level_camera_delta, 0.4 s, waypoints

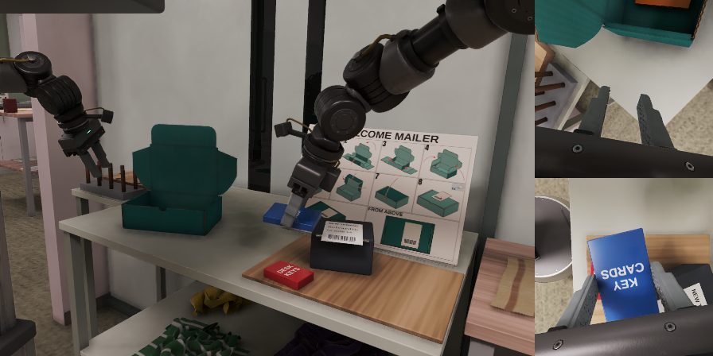R 57 218 699, -29 91 30, 38 -18 91, 61. L -432 207 998, 24 90 37, -17 42 -89, 34. Base. Camera 350, 1 22 98, 100 -3 0

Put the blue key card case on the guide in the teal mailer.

R382506607496490499496 L499500500500500500500 B500500500
